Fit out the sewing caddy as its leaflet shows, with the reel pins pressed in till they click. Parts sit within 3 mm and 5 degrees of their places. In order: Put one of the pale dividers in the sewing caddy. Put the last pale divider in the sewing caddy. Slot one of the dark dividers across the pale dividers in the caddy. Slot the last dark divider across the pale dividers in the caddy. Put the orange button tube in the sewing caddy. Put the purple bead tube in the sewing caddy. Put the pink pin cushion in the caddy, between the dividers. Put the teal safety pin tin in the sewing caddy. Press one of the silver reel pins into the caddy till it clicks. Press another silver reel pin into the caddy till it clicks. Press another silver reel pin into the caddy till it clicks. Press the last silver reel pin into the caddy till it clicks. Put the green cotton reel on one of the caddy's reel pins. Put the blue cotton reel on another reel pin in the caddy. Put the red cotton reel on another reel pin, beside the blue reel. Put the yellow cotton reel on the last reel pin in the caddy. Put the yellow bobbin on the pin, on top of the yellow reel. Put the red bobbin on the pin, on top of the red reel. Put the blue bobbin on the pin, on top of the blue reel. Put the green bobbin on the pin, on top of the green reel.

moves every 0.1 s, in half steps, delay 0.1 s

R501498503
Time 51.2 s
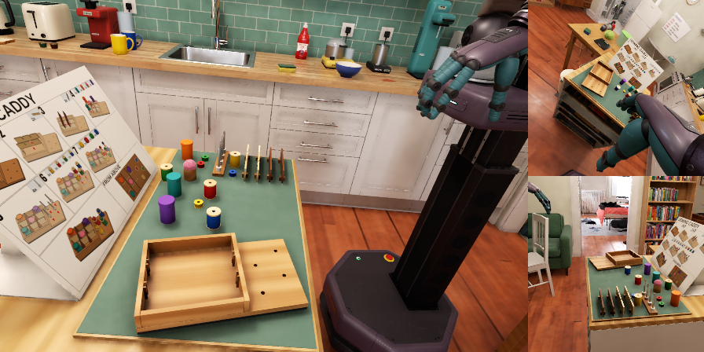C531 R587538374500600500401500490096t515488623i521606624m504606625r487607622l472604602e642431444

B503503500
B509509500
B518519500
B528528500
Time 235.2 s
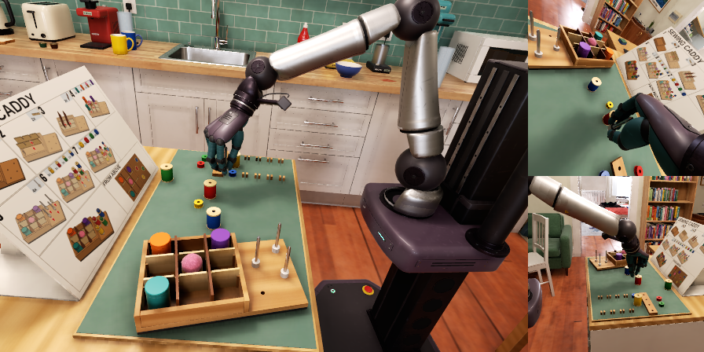C531 R486595410499600498434498425006t515535625i524557626m506556625r490542556l478542551e581507437

R546468363500462500500
R546466363500462500500
R546466363500462500500
R546466363498462499500
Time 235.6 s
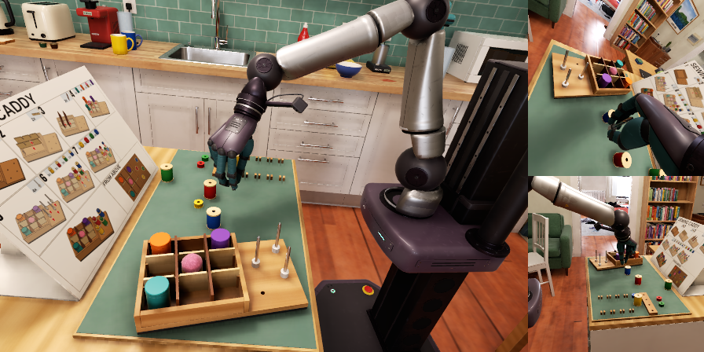C531 R493590387499600499452498412006t515535625i524557626m506556625r490542556l478542551e583505432

R546466363498462499500
R546468363498464499500
R546468363499464502500
R546472363499464502500
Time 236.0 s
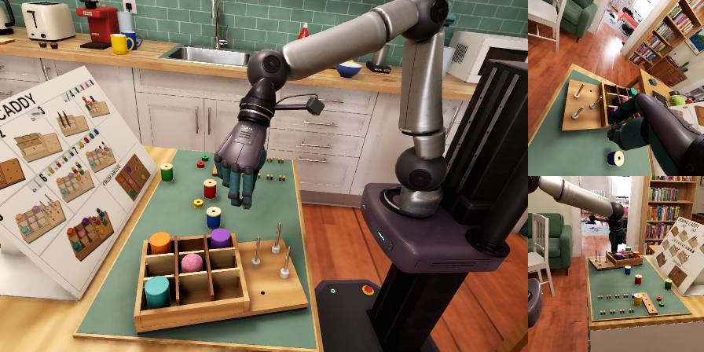C531 R500585364500600498471498404006t515535625i524557626m506556625r490542556l478542551e581505429

R546484363500462500500
R543502369498462499500
R535534392498464499500
R525562423497468501500
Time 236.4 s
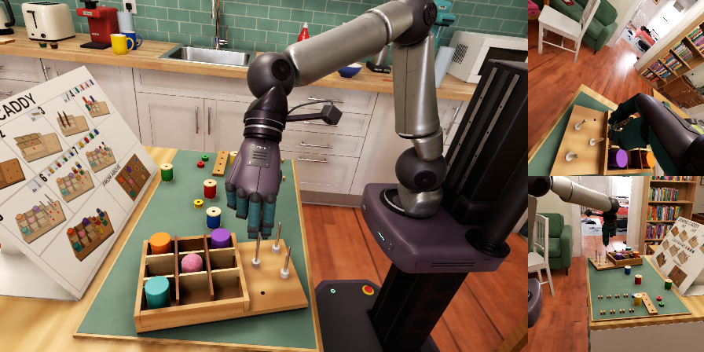C531 R507583342500600498493498400006t515535625i524557626m506556625r490542556l478542551e573508425

R515578458499474502500
R509580482499478502500
R505568496500482500500t501513496i498491497m500495498r500501500
R502554501500486500500
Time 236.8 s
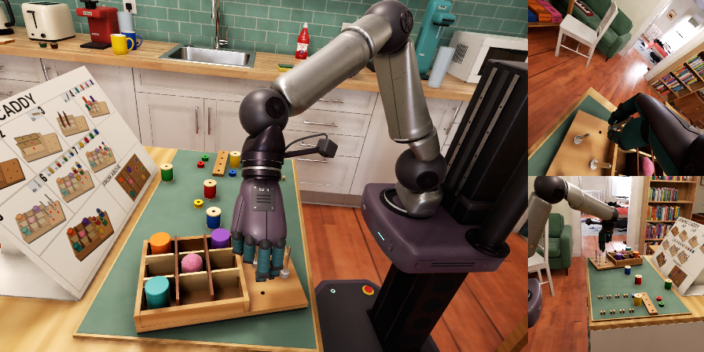C531 R509595334500600498508498400006t515535625i524557626m506556625r490542556l478542551e562513422

R502532501
hold
hold
hold
